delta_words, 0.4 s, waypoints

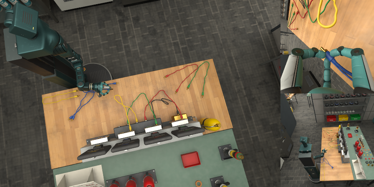R -269 1382 237, 72 69 -2, -69 72 1, 15, tips 0 -13 132, 15 9 137, -15 8 137. Base. Camera 1482, 0 99 14, 100 0 0

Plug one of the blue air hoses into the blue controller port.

R left 56 up 105 near 47 tipnear 3 cw 22 tipright 17 close 14t500500501i488494492m512494492
